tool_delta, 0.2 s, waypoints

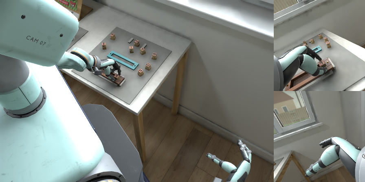R 216 669 223, -28 43 86, 94 -6 33, 81, tips 13 -10 103, 18 89 104, 3 90 105. L -140 797 603, 31 93 -21, -55 -1 -83, 15, tips 13 -20 104, 13 -59 105, 5 -36 57. Base. Camera 832, -5 84 55, 100 6 0

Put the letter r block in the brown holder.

R500500500 L501498494501500499501t500500500i500500500m500499504
